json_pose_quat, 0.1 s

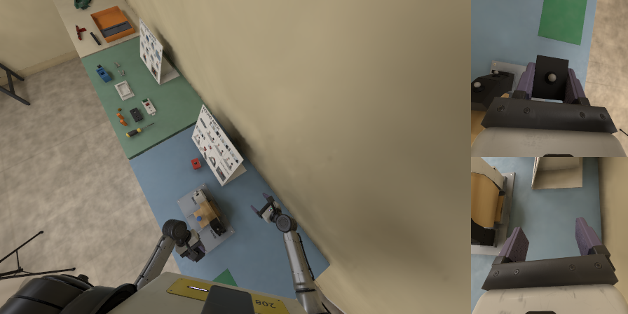R 323 -98 960, 48 66 -58, 81 -59 0, 80. L 55 155 984, -49 -53 -69, -73 69 0, 45. Base. Head 10 68. Camera 216 10 1803, 37 6 -93, 17 -98 0
{"right": {"position": [0.323, -0.098, 0.960], "rotation": [0.210, -0.792, -0.402, -0.410], "gripper": 0.080}, "left": {"position": [0.055, 0.155, 0.984], "rotation": [0.360, 0.364, -0.845, 0.157], "gripper": 0.045}, "base": [0.000, 0.000, 0.000], "head": [0.175, 1.187]}

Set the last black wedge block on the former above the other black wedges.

{"right": {"position": [0.324, -0.098, 0.960]}, "left": {"position": [0.101, 0.147, 1.005], "rotation": [0.316, 0.363, -0.866, 0.136], "gripper": 0.035}}
